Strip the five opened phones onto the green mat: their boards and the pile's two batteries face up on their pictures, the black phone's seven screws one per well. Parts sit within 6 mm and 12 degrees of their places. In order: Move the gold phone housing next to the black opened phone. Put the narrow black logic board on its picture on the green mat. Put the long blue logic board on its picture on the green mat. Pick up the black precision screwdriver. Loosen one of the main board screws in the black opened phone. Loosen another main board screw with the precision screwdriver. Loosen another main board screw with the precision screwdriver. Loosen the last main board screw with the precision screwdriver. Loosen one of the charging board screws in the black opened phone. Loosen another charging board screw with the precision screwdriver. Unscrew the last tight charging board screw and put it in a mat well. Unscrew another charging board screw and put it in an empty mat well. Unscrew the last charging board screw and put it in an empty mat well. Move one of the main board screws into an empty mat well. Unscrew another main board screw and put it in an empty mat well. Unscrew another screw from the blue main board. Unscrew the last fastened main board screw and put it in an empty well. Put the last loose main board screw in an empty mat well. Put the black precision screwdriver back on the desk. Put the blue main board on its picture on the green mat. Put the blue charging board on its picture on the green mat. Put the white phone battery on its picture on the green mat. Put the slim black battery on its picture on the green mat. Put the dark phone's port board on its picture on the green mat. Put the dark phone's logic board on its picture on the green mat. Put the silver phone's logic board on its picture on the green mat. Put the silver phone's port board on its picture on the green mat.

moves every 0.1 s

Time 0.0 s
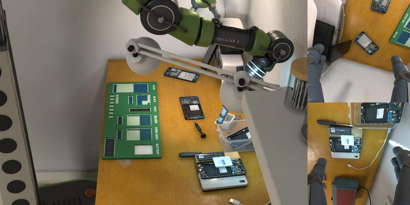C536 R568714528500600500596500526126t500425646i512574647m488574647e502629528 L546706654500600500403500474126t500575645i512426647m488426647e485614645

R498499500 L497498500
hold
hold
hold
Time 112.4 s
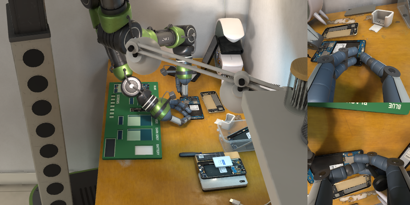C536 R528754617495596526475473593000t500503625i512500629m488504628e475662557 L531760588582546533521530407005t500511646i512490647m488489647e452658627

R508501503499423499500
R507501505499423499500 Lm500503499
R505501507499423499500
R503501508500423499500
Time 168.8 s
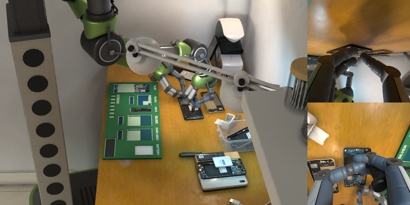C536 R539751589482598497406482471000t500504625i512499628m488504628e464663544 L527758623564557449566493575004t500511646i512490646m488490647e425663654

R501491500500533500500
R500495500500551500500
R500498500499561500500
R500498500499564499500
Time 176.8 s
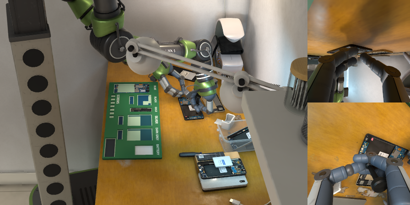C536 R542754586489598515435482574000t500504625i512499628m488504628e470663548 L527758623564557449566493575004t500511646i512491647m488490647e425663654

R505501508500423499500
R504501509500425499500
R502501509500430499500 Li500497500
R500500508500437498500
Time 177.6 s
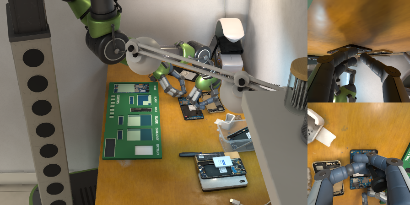C536 R543753590483598496406483471000t500504625i512499628m488504628e467663546 L527758623564557449566493575004t500511646i512490646m488490647e425663654

R498496500
R499495500
R500496500
R500497500
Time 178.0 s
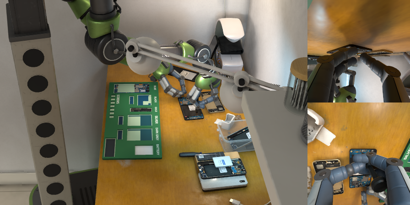C536 R543752590483598496406483471000t500504625i512499628m488504628e466663546 L527758623564557449566493575004t500511646i512490646m488490647e425663654

Li500497502
hold
hold
hold
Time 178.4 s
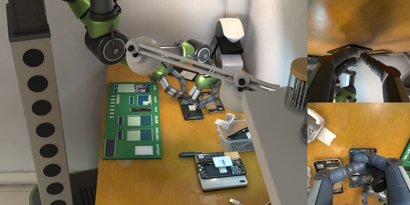C536 R543752590483598496406483471000t500504625i512499628m488504628e467663546 L527758623564557449566493575004t500511646i512490647m488490647e425663654

hold
Li500498501
hold
hold
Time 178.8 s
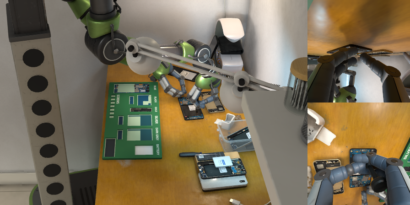C536 R543752590483598496406483471000t500504625i512499628m488504628e467663546 L527758623564557449566493575004t500511646i512490647m488490647e425663654

hold
R500494500500502500500
R502490501500508500500
R502490501500525500500
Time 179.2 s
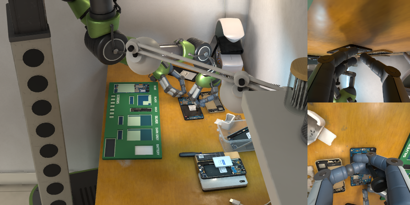C536 R543750590483598497405482476000t500504625i512499628m488504628e466663546 L527758623564557449566493575004t500511646i512490647m488490647e425663654

R501493500500544500500
R501496500500558500500
R501498500500563499500
R501499500500565499500
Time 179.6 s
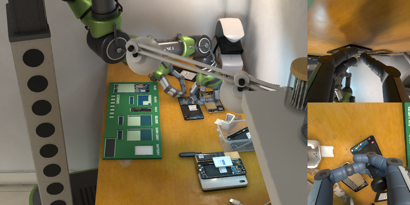C536 R544749590484598508409482538000t500504625i512499628m488504628e468663547 L527758623564557449566493575004t500511646i512490647m488490647e425663654

R500499499500565499500
R501498500499565500500 Li500497501
R501498500499565500500
R500499500500565500500
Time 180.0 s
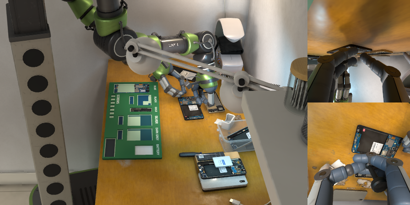C536 R544749591495598517461482590000t500504625i512499628m488504628e473663550 L527758623564557449566493575004t500511646i512490647m488490647e425663654

R500499500500565500500
R500499500500565500500
R501498501500565500500
R500499501500565501500
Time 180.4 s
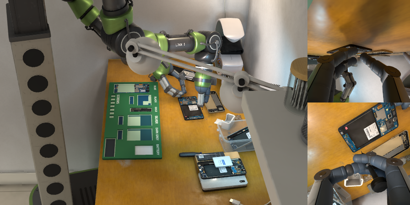C536 R545748591508598516534482592000t500504625i512499628m488504628e477662553 L527758623564557449566493575004t500511646i512490647m488490647e425663654

R501499501500564501500
R501499501500564501500
R501498501500565500500
R500499501500565500500
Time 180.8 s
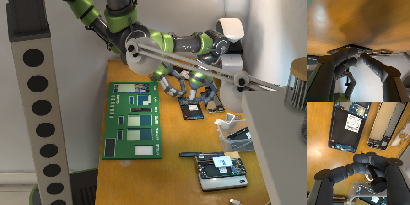C536 R545748591517598506588482543000t500504625i512499628m488504628e481661555 L527758623564557449566493575004t500511646i512490647m488490647e425663654

R501499501500565500500
R501499501500565500500
R501499501500565500500
R501499501500565500500 Li500498502
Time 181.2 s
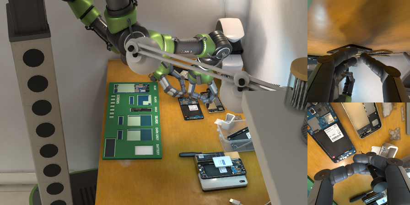C536 R546748592517598493594482470000t500504625i512499628m488504628e481661553 L527758623564557449566493575004t500511646i512490647m488490647e425663654

R501499501500565500500
R501499500501565500500
R501499501501565500500
R501499500501564500500 Li500497501
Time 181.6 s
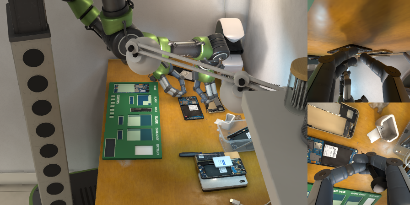C536 R547748592507598483547482413000t500504625i512499628m488504628e478662551 L527758623564557449566493575004t500511646i512490647m488490647e425663654

R501500501500564500500
R501500500500564499500
R501500501500565499500
R501500500500565499500 Li500497501
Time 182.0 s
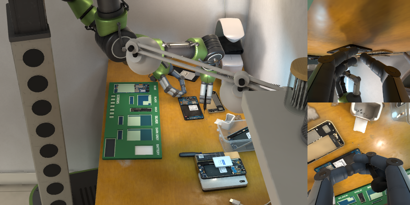C536 R547748592494598483474481405000t500504625i512499628m488504628e473663549 L527758623564557449566493575004t500511646i512490647m488490647e425663654

R501500501501562499500
R501505501501547499500
R502509502501530499500
R501511501500514500500
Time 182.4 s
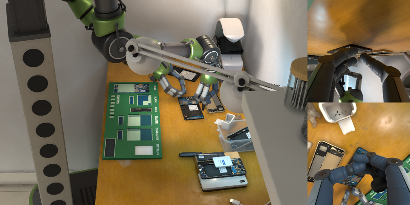C536 R548750592486598489430482431000t500504625i512499628m488504628e471663548 L527758623564557449566493575004t500511646i512490647m488490647e425663654

R500509501500506500500
R500505500 Li500497501
hold
hold
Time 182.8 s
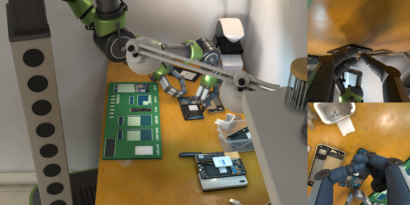C536 R548752593486598489428482433000t500504625i512499628m488504628e472663549 L527758623564557449566493575004t500511646i512490647m488490647e425663654

hold
R499501500
R499502500
R499504500
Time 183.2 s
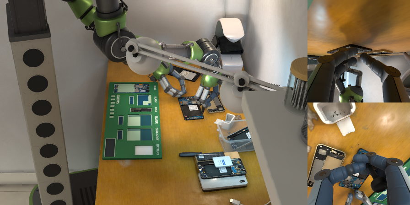C536 R548753593486598489428482433000t500504625i512499628m488504628e472663549 L527758623564557449566493575004t500511646i512490647m488490647e425663654

R499505500
hold
hold
hold
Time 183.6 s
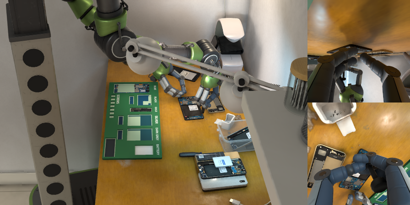C536 R548754593486598489428482433000t500504625i512499628m488504628e473663549 L527758623564557449566493575004t500511646i512490647m488490647e425663654

R499501499
R499501500500496500500
R497501501500478500500
R495501503500458500500
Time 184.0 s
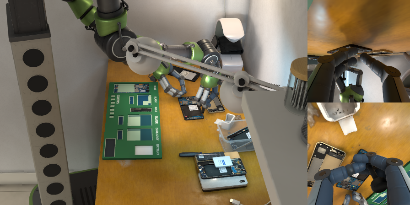C536 R548754593487598487437482424000t500504625i512499628m488504628e473663549 L527758623564557449566493575004t500511646i512490647m488490647e425663654

R492501504500440500500 Li500497500
R490501504500430500500
R489501501501425500500
R489500499501423501500
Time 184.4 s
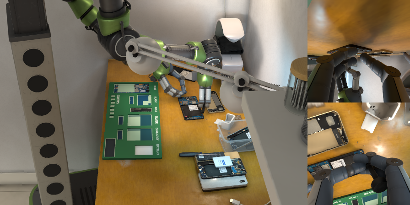C536 R545754594501598481510481402000t500504625i512499628m488504628e475662550 L527758623565557449566493575004t500511646i512489646m488490647e425663654

R489500497501423501500
R489501495501423501500 Li500498502
R491501492501423501500
R493501491500423501500
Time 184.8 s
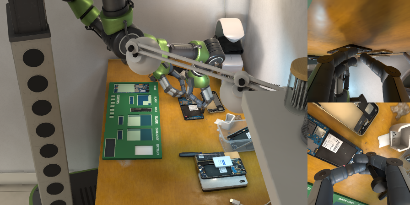C536 R543754592515598489583481447000t500504625i512499628m488504628e478662552 L527758623565557449566493575004t500511646i512490646m488490647e425663654

R495501490499423501500
R497501489499423501500
R500500489499423502500
R502500489499423502500
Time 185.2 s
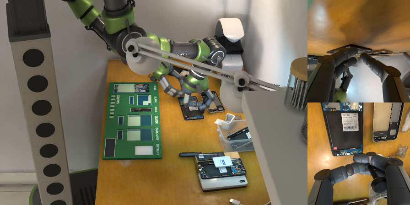C536 R542754589518598505593481531000t500504625i512499628m488504628e479662553 L527758623564557449566493575004t500511646i512490647m488490647e425663654

R504500490499423501500
R506501491499423500500
R508501493499423500500
R509501495499423500500
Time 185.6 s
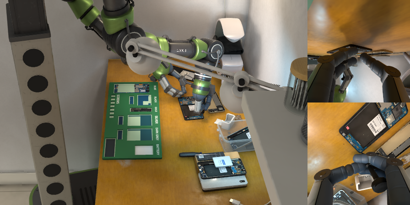C536 R545754587507598517534481592000t500504625i512499628m488504628e478662553 L527758623564557449566493575004t500511646i512490647m488490647e425663654

R509500498498423500500
R509500500499423499500
R509500502499423499500
R508501504499423499500
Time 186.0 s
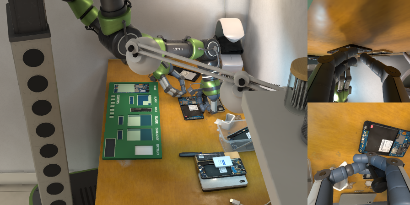C536 R548754587491598517449481584000t500504625i512499628m488504628e476662552 L527758623564557449566493575004t500511646i512490647m488490647e425663654

R507501506499424499500
R505501508500424499500
R503500509501427499500
R501500509501431499500
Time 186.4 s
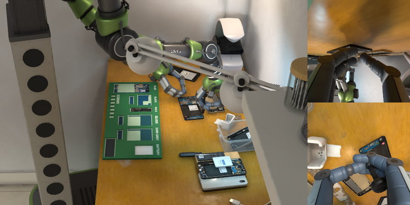C536 R549754590481598504403481514000t500504625i512499628m488504628e474662550 L527758623564557449566493575004t500511646i512490647m488490647e425663654

R499500507501442498500
R498500504501463498500
hold
R498498499
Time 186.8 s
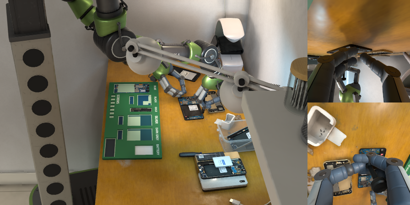C536 R549753591483598497405483473000t500504625i512499628m488504628e472663549 L527758623564557449566493575004t500511646i512490647m488490647e425663654

R498497500500499500500
R499495500
R499495500
hold
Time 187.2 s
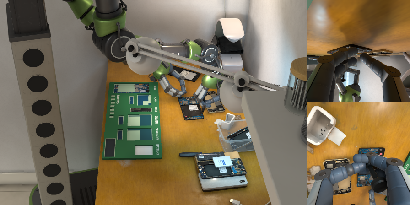C536 R549752591483598496405482472000t500504625i512499628m488504628e472663549 L527758623564557449566493575004t500511646i512490647m488490647e425663654

hold
hold
hold
hold
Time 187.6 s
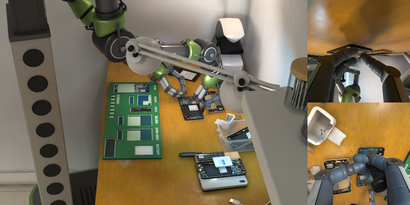C536 R549752591483598496405482473000t500504625i512499628m488504628e471663549 L527758623564557449566493575004t500511646i512490647m488490647e425663654

hold
R499494500 L499499500
R499489500500504500500 L499496500
R499489500500521500500 L499492499
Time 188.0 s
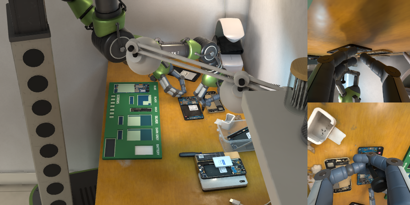C536 R549750591483598497405482475000t500504625i512499628m488504628e471663548 L527758623564557449566493575005t500511646i512488647m488490647e425663654

R499493500500540500500 L499488499i500499500
R498497499500555500500 L499486500i500501499
R499498499500560500500 L499485501i500502499
R499498499500562499500 L499483503500499500500
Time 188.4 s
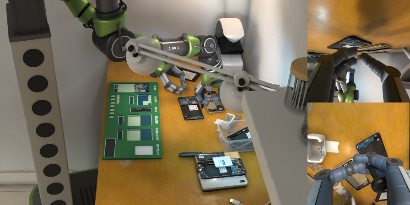C536 R548749591483598508408482534000t500504625i512499628m488504628e472663549 L527753623564557449566493575005t500511646i512489647m488490647e421662655

R500498500500562499500 L499481506500497501500
R500499500499562499500 L499478509500495501500
R499499500499562500500 L498477512500494501500
R499499500500562500500 L498476513500493501500
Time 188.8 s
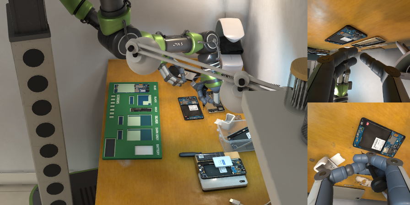C536 R548749592493598516454482587000t500504625i512499628m488504628e475662552 L527746627566558453562494578004t500511646i512490647m488490647e415661656

R498499500500562500500 L497475514499493501500
R499499500500562500500 L498475514499493501500
R498499500500562500500 L498475514499493501500
R499498500500562500500 L498475514500493501500
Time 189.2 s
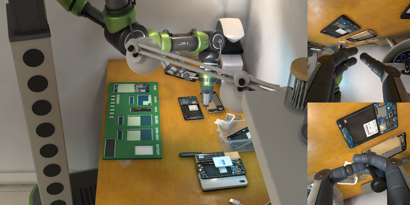C536 R548748592506598517523482596000t500504625i512499628m488504628e480661555 L527738632569559458555495583004t500511646i512490647m488490647e408659657

R498499500500561500500 L498475514500492501500
R499498500500561501500 L498475514500492501500
R499498500500561501500 L498475514499493501500
R499498500500562501500 L498475514499493501500
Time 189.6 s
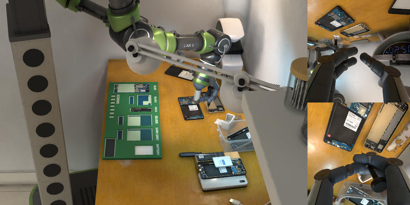C536 R548748592516598509581482556000t500504625i512499628m488504628e483661556 L526729637571560464548497588004t500511646i512490647m488490647e403657658

R498499500500562500500 L498476515499493502500
R499499501500562500500 L498475514499493501500
R499499501500562500500 L498476515499493501500
R499499501500562500500 L498475514500493501500
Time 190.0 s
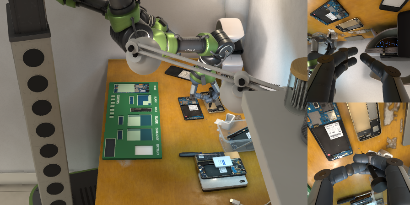C536 R548748592518598496598482488000t500504625i512499628m488504628e484661555 L526721642573561469540498591004t500511646i512490647m488490647e399656658

R499499500500562500500 L499475514500493501500
R499499500500562500500 L498475514499492501500
R500499500500562500500 L498476515499492501500
R499499501500561500500 L498475514499493501500
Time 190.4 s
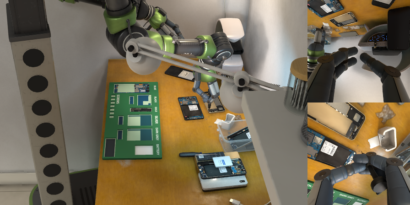C536 R548748592510598485565482426000t500504625i512499628m488504628e481661553 L525713647575561475532500595004t500511646i512490647m488490647e396655657

R499499500501561500500 L498475514499493501500
R500499500501561500500 L498475514499493501500
R499500499500562499500 L498476515499493501500
R499500500500562499500 L498475514499493501500
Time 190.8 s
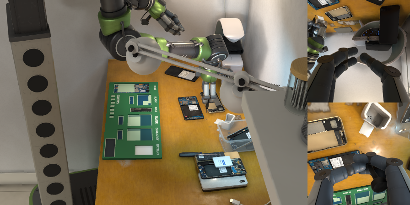C536 R548748592498598482500482402000t500504625i512499628m488504628e476662550 L525705652576562480524501597004t500511646i512490647m488490647e394654656

R499499500500562499500 L499475514499493501500
R499499500501561499500 L498475514500492501500
R500500500501557499500 L498475514499492501500
R499506501501541499500 L498475515499493501500
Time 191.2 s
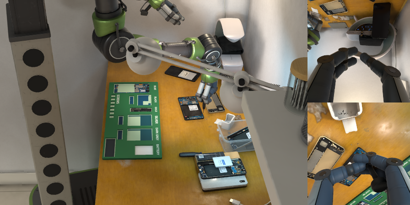C536 R548748592487598488437482425000t500504625i512499628m488504628e471663548 L525696658576563486516503599004t500511646i512490647m488490647e394654654

R499510501 L498476514499493501500
R498512500 L499480512500494501500
R499509500 L499485508
R499505500 L499491505500497500500
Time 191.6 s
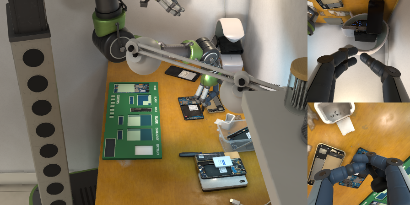C536 R548752593486598490428483433000t500504625i512499628m488504628e471663548 L524690662576564490509504599004t500511646i512490647m488490647e394654653

hold
L499498501
hold
hold
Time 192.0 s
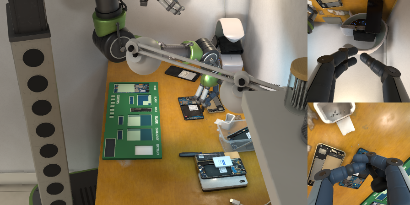C536 R548752593486598490428483433000t500504625i512499628m488504628e472663549 L524689662576564491508504600004t500511646i512490647m488490647e394654653

hold
R501501500500500501500
R501502500500501501500
R501504500
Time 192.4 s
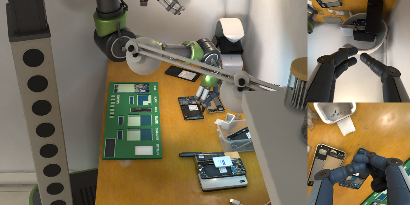C536 R548753593485598490428482433000t500504625i512499628m488504628e472663549 L524689662576564491508504600004t500511646i512490647m488490647e394654653

R500505499
hold
L499499499
hold
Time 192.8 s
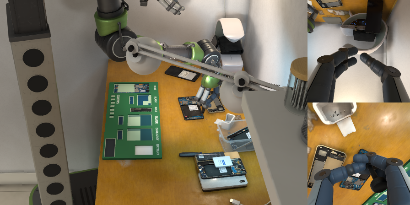C536 R548754593485598490428482433000t500504625i512499628m488504628e473663549 L524689662576564491508504600004t500511646i512490647m488490647e394654653

hold
R497501502500478500500
R494501504500457500500
R492501505500437500500
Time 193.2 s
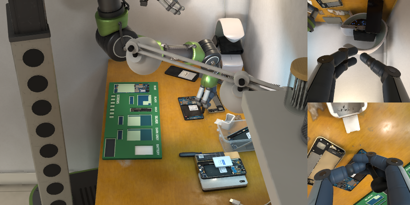C536 R547754593489598485449481416000t500504625i512499628m488504628e474663550 L524689662576564491508504600004t500511646i512490647m488490647e394654653

R490501504500429500500
R489500502501425500500
R488500500501423501500
R489501497501423501500
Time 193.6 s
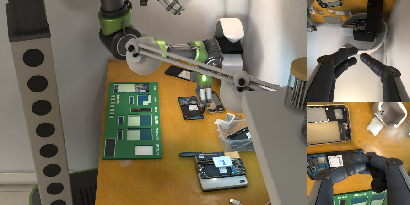C536 R544754594504598481531481407000t500504625i512499628m488504628e476662551 L524689662576564491508504600004t500511646i512490647m488490647e394654653

R490501495501423501500
R491500493500423501500
R492500491500423501500
R494501489500423501500
